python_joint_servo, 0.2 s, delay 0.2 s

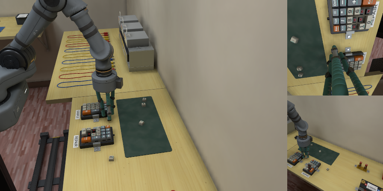R joints -48 59 34 120 -8 31 33, 481 55 31, -1 0 -100, -78 -62 1, 29. Torso joints 775. Base. Camera 486 -831 687, 14 83 -54, 98 -17 -1
arm.servo_j([-0.840, 1.031, 0.590, 2.094, -0.146, 0.535, 0.582])
arm.gripper.move(0.029)
torso.move(0.775)
base.move(0.000, 0.000, 0.000)

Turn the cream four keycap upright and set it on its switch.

arm.servo_j([-0.847, 1.046, 0.607, 2.108, -0.122, 0.483, 0.570])
